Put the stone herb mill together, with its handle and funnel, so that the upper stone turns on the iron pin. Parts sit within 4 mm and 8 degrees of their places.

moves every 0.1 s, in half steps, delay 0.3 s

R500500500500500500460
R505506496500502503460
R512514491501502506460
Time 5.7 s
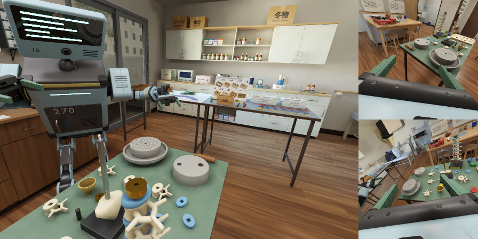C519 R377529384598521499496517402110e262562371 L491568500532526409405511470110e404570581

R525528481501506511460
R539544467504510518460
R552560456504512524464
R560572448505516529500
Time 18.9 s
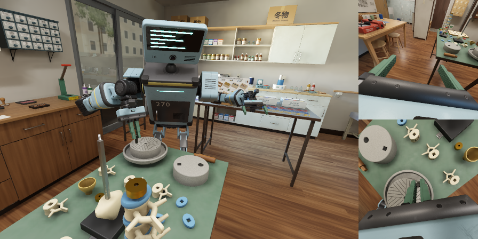C519 R459579410525591468421500438011e382559458 L620568482482526405403511521110e585570596

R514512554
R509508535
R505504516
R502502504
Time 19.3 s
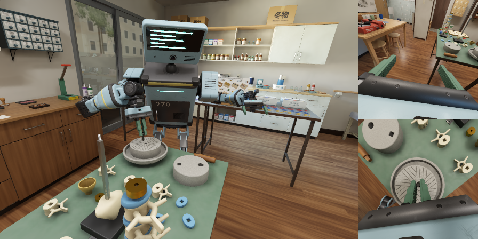C519 R463582423524592468421499439009e381562460 L620568482482526405403511521110e585570596

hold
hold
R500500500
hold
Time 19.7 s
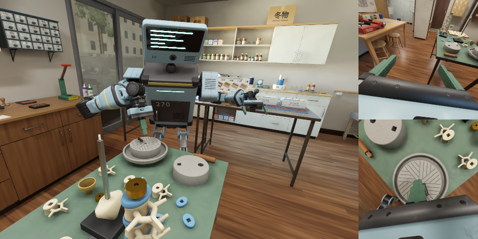C519 R464582426524592468421500439000e381563460 L620568482482526405403511521110e585570596

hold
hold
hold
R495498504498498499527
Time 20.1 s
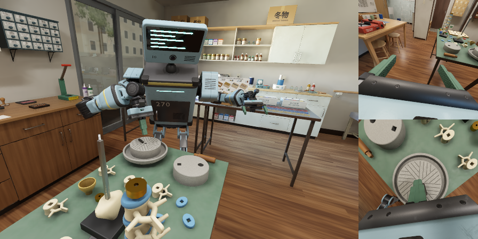C519 R464582426524592468421500439000e381563460 L620568482482526405403511521110e585570596

R488496509497496498500
R478494516495494496500
R471494521494492495500
R474494518496492495500
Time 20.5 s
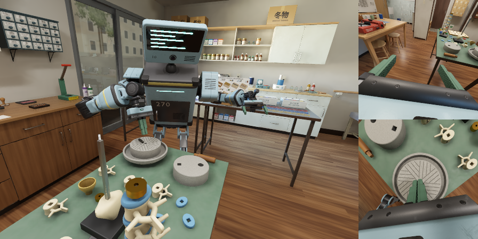C519 R462582427525591467421500438016e379563461 L620568482482526405403511521110e585570596

R483496512498494496500
R492498504
hold
hold
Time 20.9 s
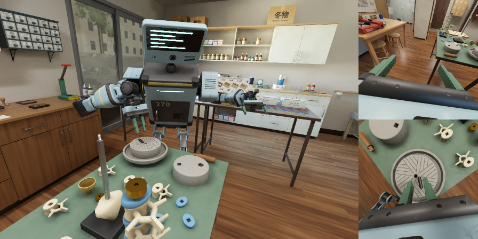C519 R457581430530589466425500434027e372563467 L620568482482526405403511521110e585570596

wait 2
R500512500
R500528500
R500544500
R502552501
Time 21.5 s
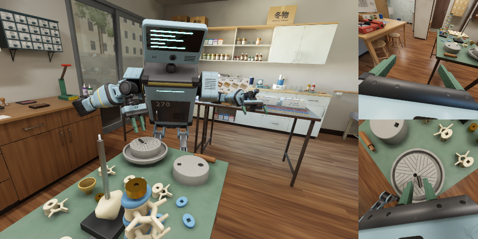C519 R457581430530589466425500434027e372563468 L620568482482526405403511521110e585570596

R500544503
R499528502
R500514500
R500506500
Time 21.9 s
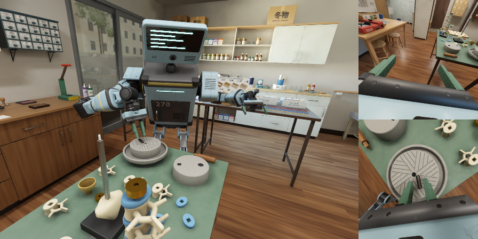C519 R457589430530589466425500434027e371567470 L620568482482526405403511521110e585570596

hold
hold
hold
R500500500500500500473
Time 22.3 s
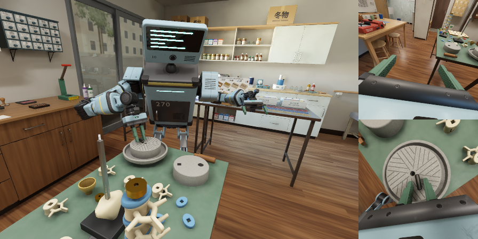C519 R457593431530589466425500434027e371569471 L620568482482526405403511521110e585570596

hold
hold
hold
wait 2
R500492500
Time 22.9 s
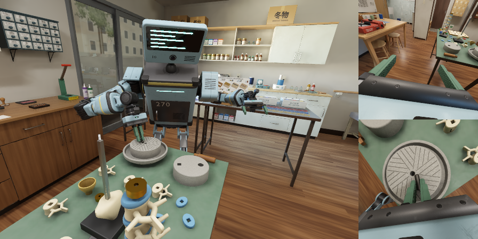C519 R457593431530589466425500434011e371569471 L620568482482526405403511521110e585570596

R498480499
R501464496
R502450494
R505454494506504502500
R504476495514510501500
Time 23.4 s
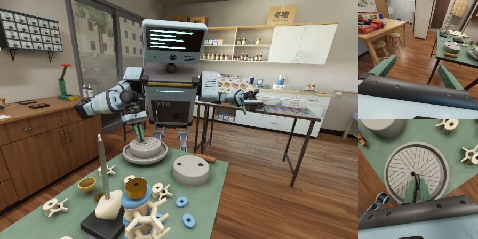C519 R457589430530589466425500434011e371567470 L620568482482526405403511521110e585570596

R502494497524516498500
R501498498528520499500
R501498498531522499500
R503498500531522499500
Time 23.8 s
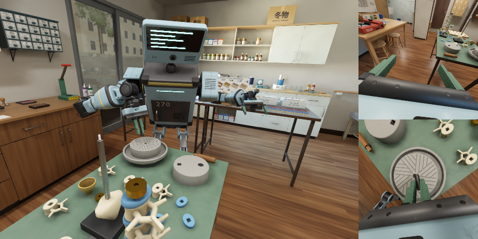C519 R458583429528591471422505438011e374564466 L620568482482526405403511521110e585570596

R504498498531522499500e519490482
R502498497532522502500e515476481
R502498497532522502500e509472485
R504500498531522499500
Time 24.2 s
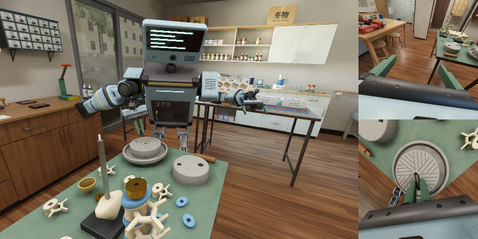C519 R458583429526596491412520457011e379563461 L620568482482526405403511521110e585570596

R505502496531520499500e511488489
R505500496531520499500e510480487
R505498496531522499500
R504500498531522499500
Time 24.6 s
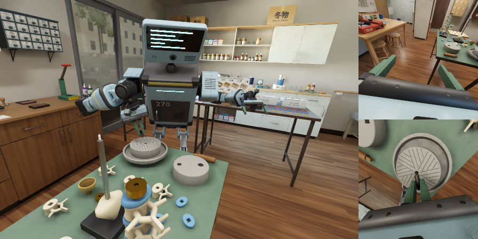C519 R459583428526596510407528477011e382559458 L620568482482526405403511521110e585570596

R504502498531522499500
R504502498530522501500
R504502498530522501500e511496493
R504502498531520499500e505486494
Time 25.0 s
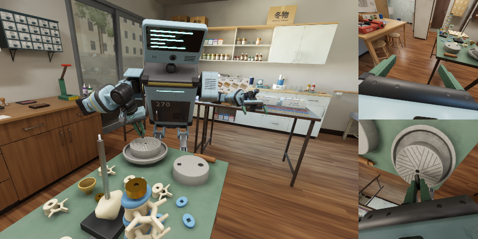C519 R460583428529592526405531496011e384557457 L620568482482526405403511521110e585570596

R504502498531522499500
R506504499531522499500
R506504499531522499500
R506504499531522499500
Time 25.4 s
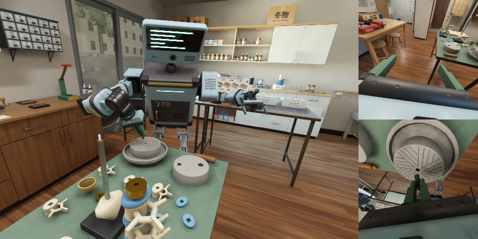C519 R461583427536582544407529522011e386557455 L620568482482526405403511521110e585570596

R506504499531520499500
R504504501531520499500
R503504500531522499500
R503506500531522499500
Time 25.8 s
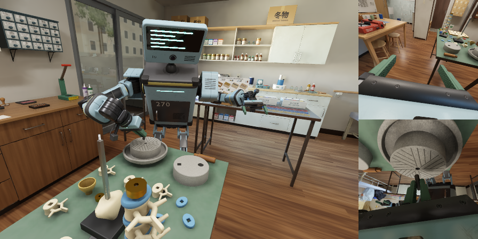C519 R462584427544572554412523541011e388559455 L620568482482526405403511521110e585570596

R506506499530520501500
R506506499530520501500
R504504498528518499500
R503504500521516499500
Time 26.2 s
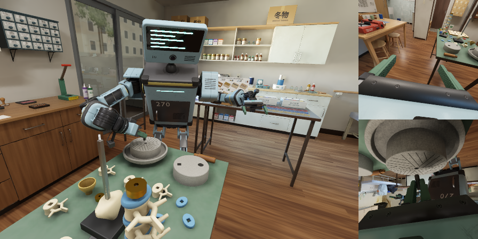C519 R463585427554558562420512558011e388563456 L620568482482526405403511521110e585570596

R502504501513510500500
R500500500
hold
R500500500
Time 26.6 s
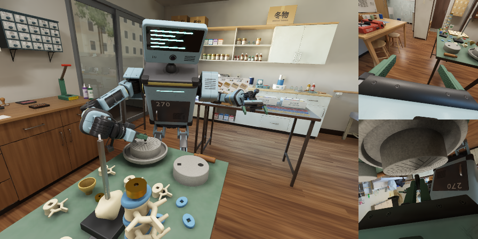C519 R464586427562546564428501569011e388566457 L620568482482526405403511521110e585570596

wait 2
R500510503
R501518506501500498500
R501520506
R500518503
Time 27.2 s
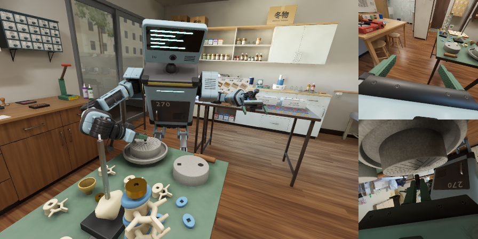C519 R464586427562545564428500570011e388567457 L620568482482526405403511521110e585570596

R500518500
R500518500
R502512501
hold
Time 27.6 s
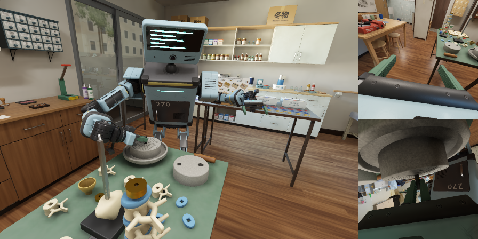C519 R464590428562544564428500570011e388569458 L620568482482526405403511521110e585570596

hold
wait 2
R500500500500500500540 L495500491500502503500
R500498500500500500540 L486502479498506506500
R500498500500500500540 L473506459496510512500
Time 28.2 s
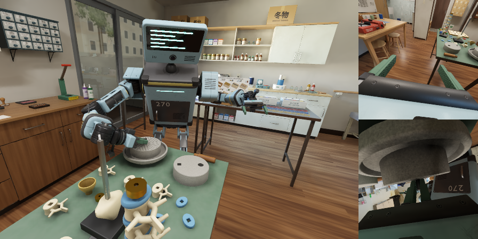C519 R464592428562545564428500570011e389569458 L620568482482526405403511521110e585570596

R500494500500500500540 L462508438495514519500
R501486498500500500540 L452508422494518524500
R502476497500500500540 L445508411493520525500
R505470494498498499540 L443508410492522527500
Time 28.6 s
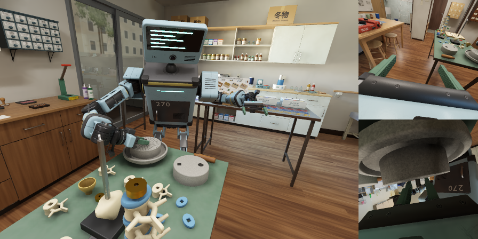C519 R464592428562545564428500570047e388569458 L616568475475522406404505526110e591572591

R506472489494494498526 L442510415493522525500
R505476486486486495500 L442510422495528519500
R507484485481478492500 L443510433496532512500
R509488482476474492500 L443510436495536509500
